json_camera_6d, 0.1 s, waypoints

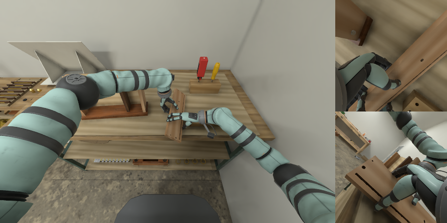R 42 61 571, -59 45 67, -79 -50 -36, 81, tips 13 -7 104, 18 86 105, 4 85 106. L 34 -11 628, 70 56 44, 69 -40 -60, 26, tips 13 -20 104, 18 -59 105, 4 -59 105. Base. Head 0 42. Camera 528, 0 -65 -76
{"right": {"position": [0.042, 0.061, 0.571], "rotation": [-0.172, 0.742, -0.648, -0.792, -0.495, -0.356], "gripper": 0.081, "thumb": [0.013, -0.007, 0.104], "index": [0.018, 0.086, 0.105], "middle": [0.004, 0.085, 0.106]}, "left": {"position": [0.034, -0.011, 0.628], "rotation": [0.161, -0.729, 0.665, 0.692, -0.397, -0.603], "gripper": 0.026, "thumb": [0.013, -0.020, 0.104], "index": [0.018, -0.059, 0.105], "middle": [0.004, -0.059, 0.105]}, "base": [0.000, 0.000, 0.000], "head": [-0.001, 0.732]}

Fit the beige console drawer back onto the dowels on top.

{"right": {"position": [0.042, 0.061, 0.570], "rotation": [-0.174, 0.742, -0.647, -0.795, -0.494, -0.352], "gripper": 0.066, "thumb": [0.014, 0.027, 0.106], "index": [0.016, 0.069, 0.108], "middle": [0.003, 0.070, 0.105]}, "left": {"position": [0.034, -0.011, 0.628], "rotation": [0.161, -0.729, 0.665, 0.692, -0.397, -0.604], "gripper": 0.015, "thumb": [0.013, -0.025, 0.104], "index": [0.018, -0.051, 0.106], "middle": [0.004, -0.053, 0.105]}, "base": [-0.001, 0.000, 0.000], "head": [0.002, 0.732]}
